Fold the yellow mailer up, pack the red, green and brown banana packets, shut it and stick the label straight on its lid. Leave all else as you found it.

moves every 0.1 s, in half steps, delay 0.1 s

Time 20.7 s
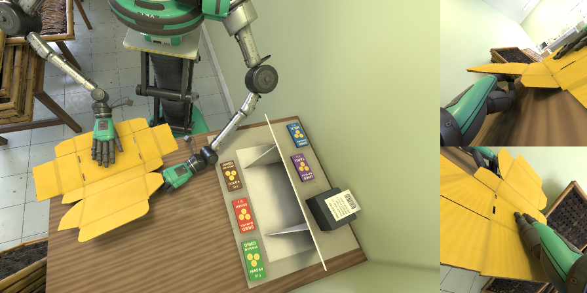C565 R415706331506592462517461409032t555605573i527647593m504657597r482648593l460624583e346630413 L466692291443573461560569541000t533422594i529391621m505460564r490463559l478463554e553633375

Rt501499501i500493509r501494507l501498503 L495478513501498496500i501499500
Rt499499502i500492509r501493508 L493458525504498493500
Rt501498502m500492509l501497503 L490444530508504490500i501499500
Ri500491509r500492508 L485442531508512488500i500499500
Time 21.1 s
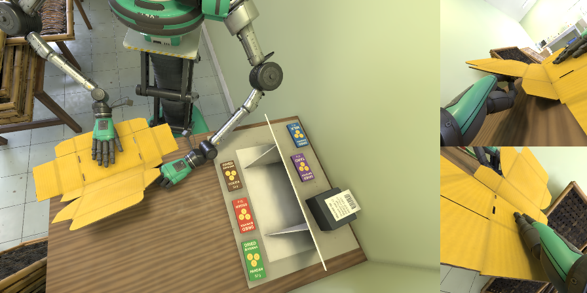C565 R415706331507592461517461410032t555604574i527646594m504657598r482647594l460624584e346630414 L466687295446575462561566543000t533422594i529390621m505460564r490463559l478463554e557631377

Rt501499501r500492509 L482450534509516486500
Rt500500501i500491509m500492509l500499501 L481456538510518482500
Rm500491509 L479464543511518480500i500499499
Rm500490510r501492509 L478472545512518477500i501498499
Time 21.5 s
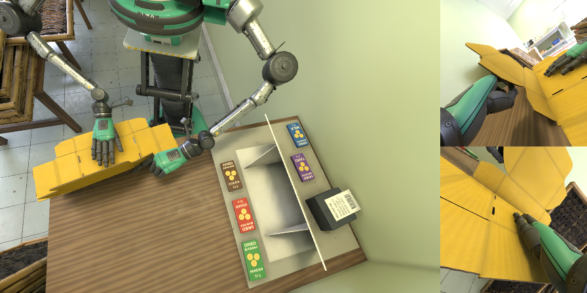C565 R415705331507592461517461410031t555604575i527645595m504655600r482646596l460623585e346630414 L462676303451583473573556539000t533422594i529390622m505460564r490463559l478463554e563617372

Rt501499500i500491509m500490510 L479484543513518475500i501499499
Rt502499500i500491510m500489510r501491509 L481494538513520473500
Rt501500499 L485510533512520472500
Ri500491510m500490510 L487524525509518474500i501501501
